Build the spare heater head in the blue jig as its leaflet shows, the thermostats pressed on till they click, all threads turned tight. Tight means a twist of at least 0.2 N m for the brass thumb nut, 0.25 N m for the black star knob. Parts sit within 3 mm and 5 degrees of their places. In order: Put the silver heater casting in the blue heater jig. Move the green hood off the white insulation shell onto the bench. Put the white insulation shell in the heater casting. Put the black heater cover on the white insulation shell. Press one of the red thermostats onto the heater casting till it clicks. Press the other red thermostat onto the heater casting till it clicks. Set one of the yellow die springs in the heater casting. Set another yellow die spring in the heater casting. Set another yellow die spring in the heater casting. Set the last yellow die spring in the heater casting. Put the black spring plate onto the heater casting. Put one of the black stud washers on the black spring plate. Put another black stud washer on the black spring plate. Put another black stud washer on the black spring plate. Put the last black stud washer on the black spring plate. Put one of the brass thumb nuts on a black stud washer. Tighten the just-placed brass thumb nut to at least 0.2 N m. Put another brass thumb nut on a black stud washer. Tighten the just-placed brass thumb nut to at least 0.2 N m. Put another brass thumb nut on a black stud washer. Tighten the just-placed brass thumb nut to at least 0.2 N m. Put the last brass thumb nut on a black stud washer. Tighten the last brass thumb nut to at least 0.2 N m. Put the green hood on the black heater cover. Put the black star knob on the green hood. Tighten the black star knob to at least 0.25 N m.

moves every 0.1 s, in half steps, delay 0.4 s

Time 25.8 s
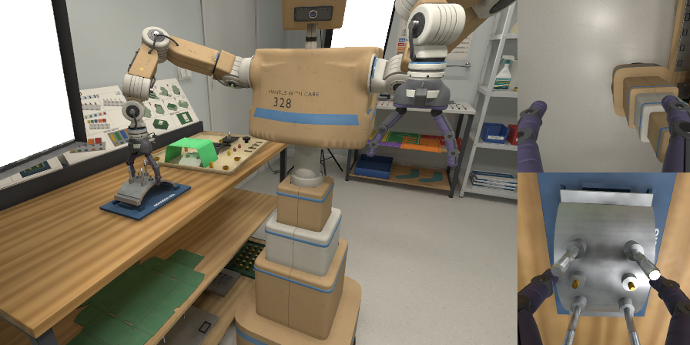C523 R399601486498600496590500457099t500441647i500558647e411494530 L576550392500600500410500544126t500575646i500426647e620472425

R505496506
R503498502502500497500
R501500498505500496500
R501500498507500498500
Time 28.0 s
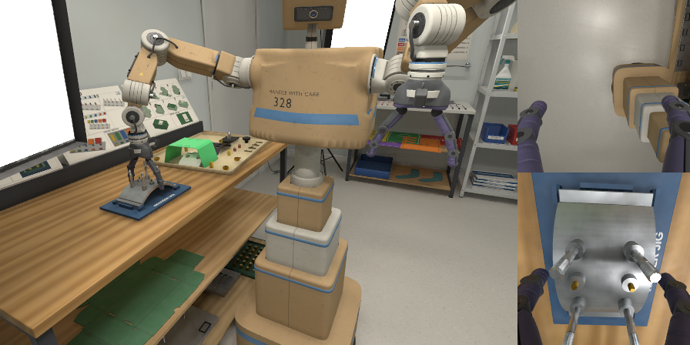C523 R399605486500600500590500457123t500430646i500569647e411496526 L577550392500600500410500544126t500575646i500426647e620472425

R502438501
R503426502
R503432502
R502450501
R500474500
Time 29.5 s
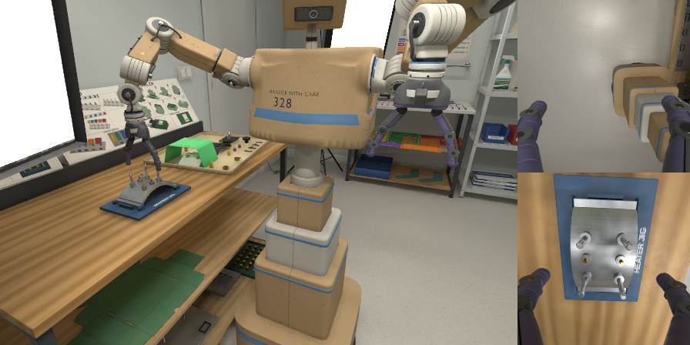C523 R399588486500600500590500457124t500429646i500570646e414487531 L577550392500600500410500544126t500575646i500426647e620472425

hold
hold
hold
hold
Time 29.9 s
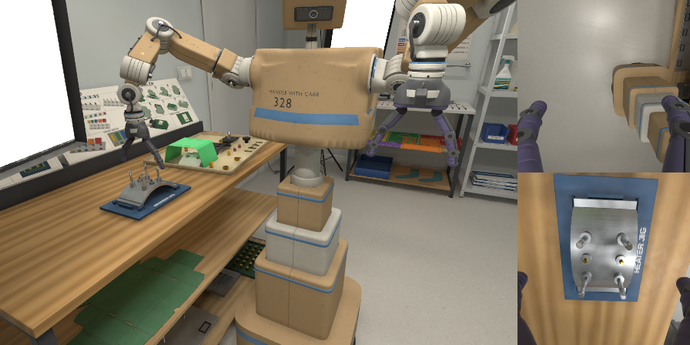C523 R399588486500600500590500457126t500401628i500599631e414487531 L577550392500600500410500544126t500575646i500426647e620472425

R503482510500506500500
R502466524500514500500t500506505i500493504
R502462554500534500500t500512510i500486508
R503468582503554500500t500512510i500487508
R502478604501568498500t500511509i500488508
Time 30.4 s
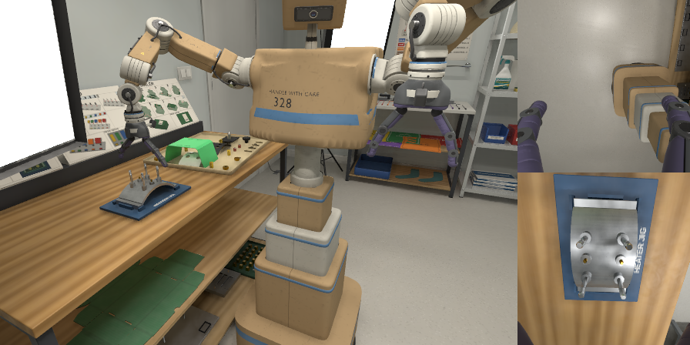C523 R399587487500600500589500455126t500399626i500602629e414486532 L577550392500600500410500544126t500575646i500426647e620472425

R502486611500574500500t500503502i500494503
R504494615502578501500t500514507i500477510e511526606
R505498614503576500500t500504502i500495503e528498586
R504496615503576500500t500516507i500477508e541480578
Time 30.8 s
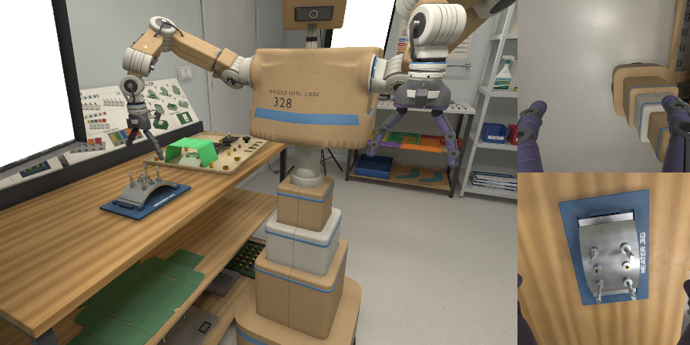C523 R400581498500600500574500433126t500410636i500590636e414487549 L577550392500600500410500544126t500575646i500426647e620472425

R506496616503576500500t500497500i500506499e549476574
R506498612503574500500t500495498i500508497
R506498606503570500500
R505496584503554500500
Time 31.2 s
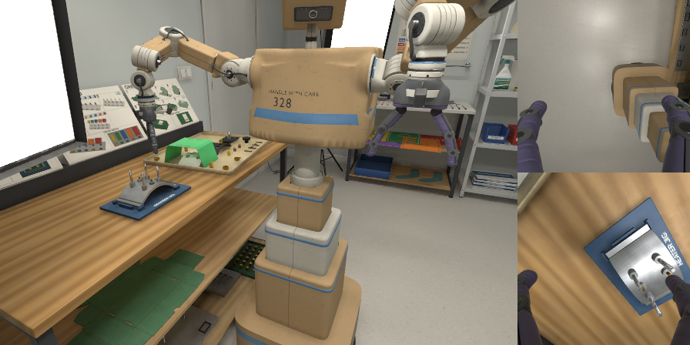C523 R400581524500600499522499403126t500421642i500575644e419489571 L576550392500600501410500544126t500575646i500426647e620472425

R505496556501538498500
R503498530501520498500
hold
R503496502502500501500
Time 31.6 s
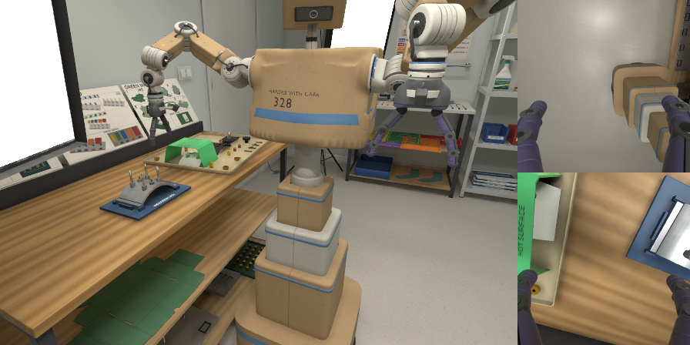C523 R401581543500600500479500402126t500417641i500582642e430484583 L577550392500600500410500544126t500575646i500426647e620472425

R503496500
hold
B499500500
B491500500
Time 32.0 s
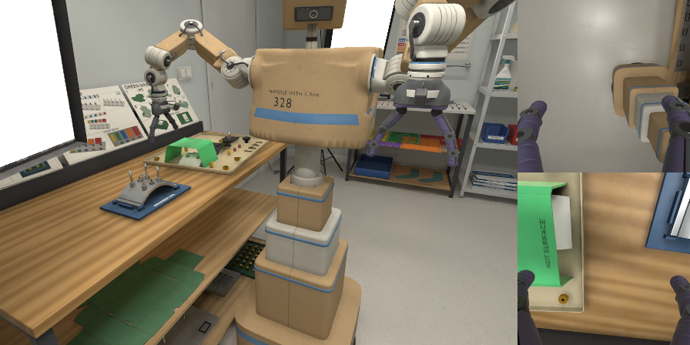C523 R401581548501600500466500406126t500416640i500583641e432484584 L576550392500600500410500544126t500575646i500426647e619472425

B477501501
B462501502
B451501502
B444501501
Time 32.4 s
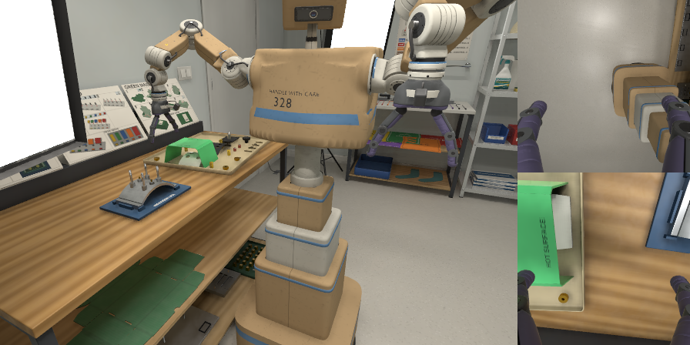C523 R401581549501600500467501406126t500416640i500583641e432484586 L577551393500600501410500544126t500575646i500426647e620472426

B443501501
B450501502
B460501502
B476501501
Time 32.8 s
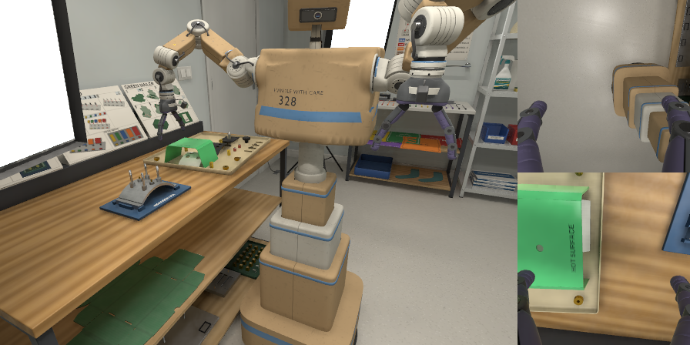C523 R410581566500600500467500406126t500416640i500583641e441483602 L587550411500600500410500544126t500575646i500426647e630472444

hold
hold
hold
hold
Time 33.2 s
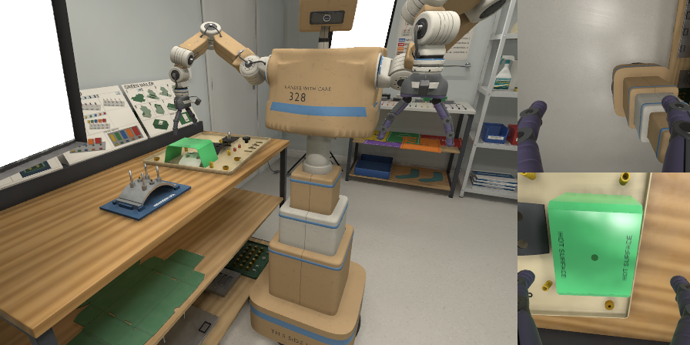C523 R418581580500600500467500405126t500416640i500583641e448484616 L595550426500600500410500543126t500575646i500426647e637472458

hold
R505514506
R503534502
R503552502
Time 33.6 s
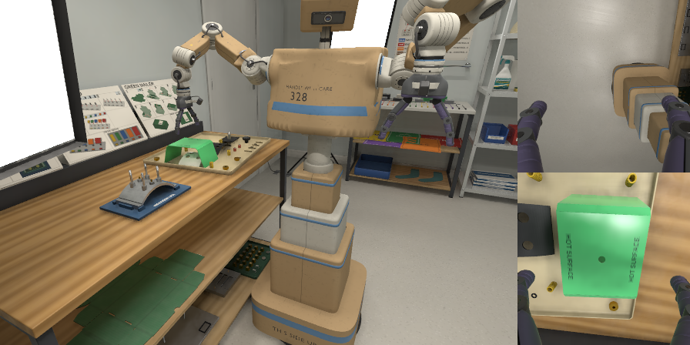C523 R417581579501600500467501405126t500416640i500583641e448484616 L594551425500600501410500543126t500575646i500426647e637472459

R502558504499500502500
R504556505
R504546505
R503536502
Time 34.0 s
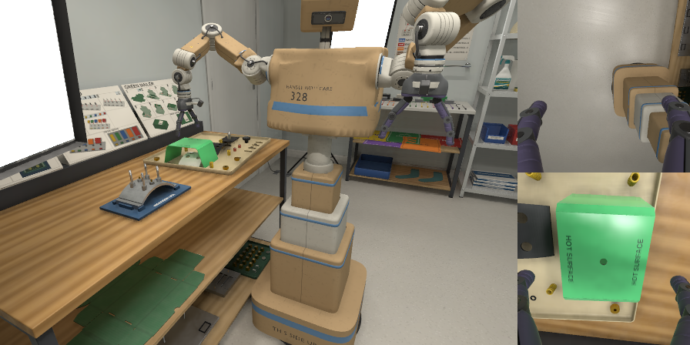C523 R418586580501600500467500405126t500416640i500583641e445487616 L595550425500600500410500543126t500575646i500426647e637472459

R504524501
R504512501
hold
hold
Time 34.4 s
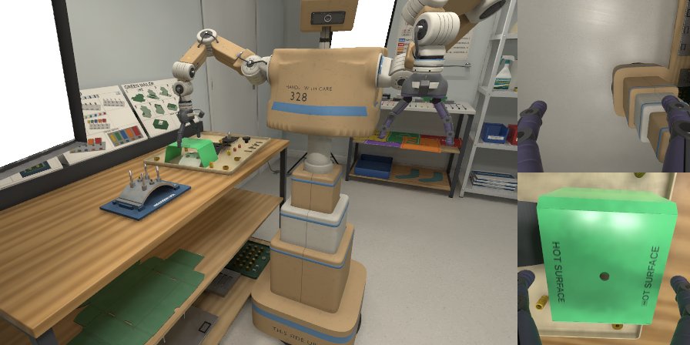C523 R418598580500600500467500405126t500416640i500583641e442492615 L595550425500600500410500543126t500575646i500426647e637472459

hold
hold
hold
hold
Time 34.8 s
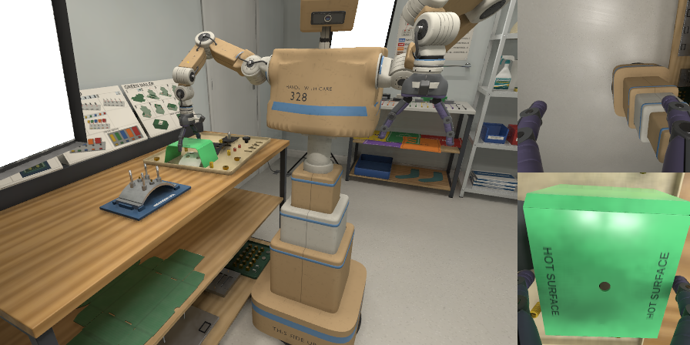C523 R418600580500600500467500405126t500416640i500583641e441493615 L595550425500600500410500543126t500575646i500426647e637472459

hold
R500498503
R499498502t500506504i500496503
hold
Ri500495503
Rt500503502i500494503
Rt500503502i500494503
R502496501i500499500
Rt500505502i500489504
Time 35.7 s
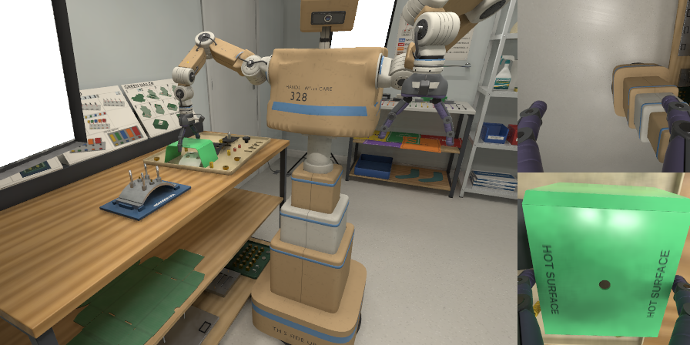C523 R417600580500600500467500405126t500421644i500580643e441494615 L594550425500600500410500543126t500575646i500426647e637472459

Rt500521506i500465508
Rt500537506i500441505
Rt500541506i500436502
Rt500543505i500432500
Rt500543505
R503494502
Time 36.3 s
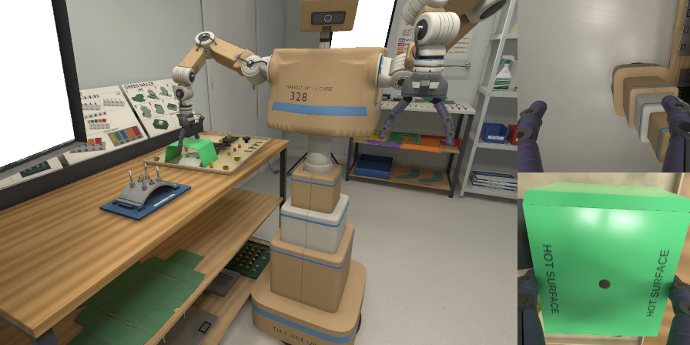C523 R417600580500600500467500405126t500427646i500573646e441494615 L595550425500600500410500543126t500575646i500426647e637472459

R504480501
R506460502
R504432501
R502410501
R495396496500492500500
R488394493500482500500
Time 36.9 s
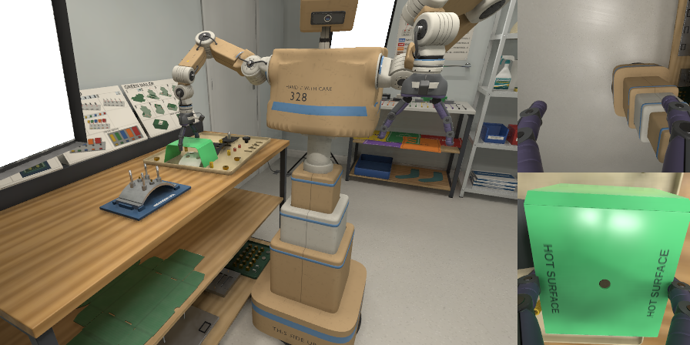C523 R418595581500600500467500405126t500427646i500572646e443491615 L594550425500600500410500543126t500575646i500426647e637472459

R471406488500464500500
R458422483500450500500
R445448477500436500500
R439468472500428500500
